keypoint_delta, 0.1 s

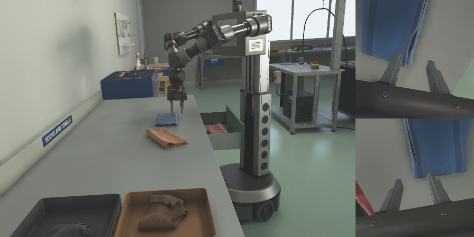R -32 426 1838, -5 100 -2, -100 -5 -5, 45. L -27 426 1653, -5 100 2, 100 5 4, 45. Base. Camera 1321, -1 27 96, 100 5 0

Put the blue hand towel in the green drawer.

R478519489499501501499500505 L475520500499501496499500501 B500500500
